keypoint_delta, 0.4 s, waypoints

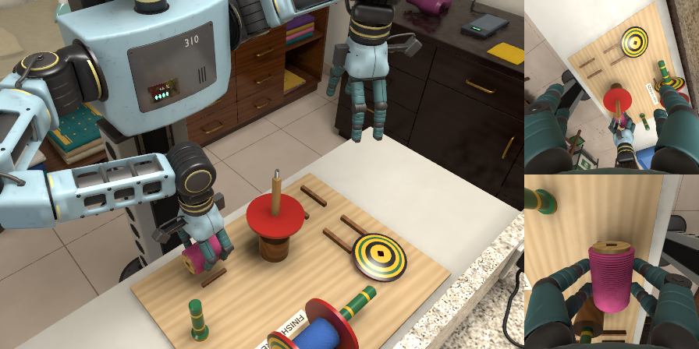R -107 688 523, 2 100 3, -66 0 75, 47, tips 19 -31 130, 19 32 131, -19 32 131, -19 -32 131. L 160 429 627, -2 100 0, 20 1 -98, 112, tips 18 68 130, 19 -68 129, -19 -68 130, -19 68 130. Base. Camera 769, 0 68 73, 100 -1 0

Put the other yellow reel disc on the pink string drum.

R470414463579462595597462572t500520495i500470490m500469490r500532489 L548578463413501517569499501i500499501m500500500r500501501 B500500500
